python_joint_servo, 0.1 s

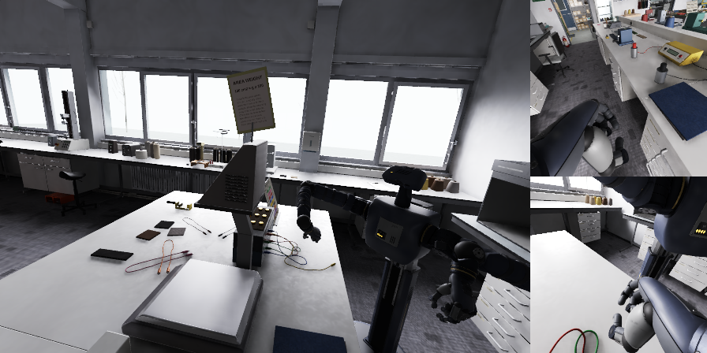R joints 110 44 -121 102 -54 109 77, 377 -298 103, -12 -46 -88, -97 26 0, 7, tips 17 31 106, 18 63 108, 7 44 74, -10 41 66, -21 39 59. L joints 130 88 -108 130 -108 84 -78, 460 363 221, 31 -37 -88, -64 -76 10, 7, tips 17 -31 106, 18 -63 108, 7 -44 74, -10 -40 66, -21 -39 60. Torso joints 721. Base. Camera 1225 568 761, -50 -83 -25, -87 49 7
right.servo_j([1.916, 0.772, -2.112, 1.781, -0.942, 1.898, 1.339])
right.gripper.move(0.007)
right.move_thumb(0.017, 0.031, 0.106)
right.move_index(0.018, 0.063, 0.108)
right.move_middle(0.007, 0.044, 0.074)
right.move_ring(-0.010, 0.041, 0.066)
right.move_little(-0.021, 0.039, 0.059)
left.servo_j([2.271, 1.540, -1.881, 2.272, -1.890, 1.458, -1.362])
left.gripper.move(0.007)
left.move_thumb(0.017, -0.031, 0.106)
left.move_index(0.018, -0.063, 0.108)
left.move_middle(0.007, -0.044, 0.074)
left.move_ring(-0.010, -0.040, 0.066)
left.move_little(-0.021, -0.039, 0.060)
torso.move(0.721)
base.move(0.000, 0.000, 0.000)

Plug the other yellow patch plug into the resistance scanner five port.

right.servo_j([1.889, 0.740, -2.083, 1.745, -0.785, 1.774, 1.573])
right.move_thumb(0.017, 0.032, 0.106)
right.move_index(0.018, 0.062, 0.108)
right.move_ring(-0.010, 0.040, 0.065)
right.move_little(-0.021, 0.039, 0.060)
left.gripper.move(0.008)
left.move_index(0.017, -0.063, 0.108)
